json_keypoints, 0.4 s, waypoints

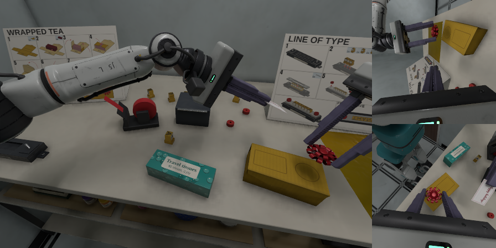R 376 -283 136, -16 48 -87, 95 31 0, 52. L 503 -186 179, 4 -90 -43, -11 43 -90, 0. Base. Camera 155 0 397, 76 1 -65, 1 -100 0
{"right": {"points": [395.5, -339.8, 239.8, 342.0, -294.1, 136.1, 410.8, -271.4, 135.9]}, "left": {"points": [498.2, -78.1, 231.1, 501.9, -181.7, 169.8, 504.2, -190.4, 188.1]}, "base": [0.0, 0.0, 0.000]}

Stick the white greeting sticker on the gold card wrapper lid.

{"right": {"points": [395.5, -339.7, 239.8, 343.2, -293.4, 136.2, 409.4, -271.6, 136.0]}, "left": {"points": [493.9, -45.6, 184.1, 469.0, -149.6, 128.3, 468.0, -158.7, 151.0]}}
